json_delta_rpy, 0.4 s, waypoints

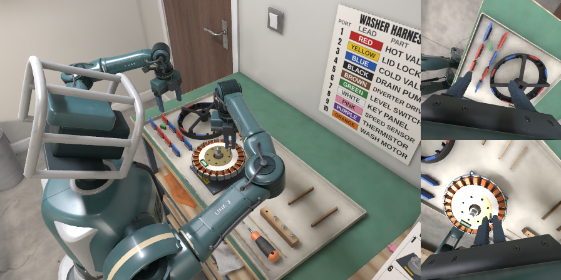R 451 80 151, -1 0 -100, 75 -66 -1, 10. L 404 409 154, -1 -1 -100, 97 25 -1, 80. Base. Camera 19 -561 878, 36 65 -67, 83 -55 -7

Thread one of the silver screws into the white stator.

{"right": {"position": {"x": 0.4, "y": 11.6, "z": -4.7}, "rotation": {"roll": 0.4, "pitch": 0.0, "yaw": 7.6}, "grip": 0.00}, "base": {"forward": 0.1, "left": -0.1, "turn_left": 0.0}}
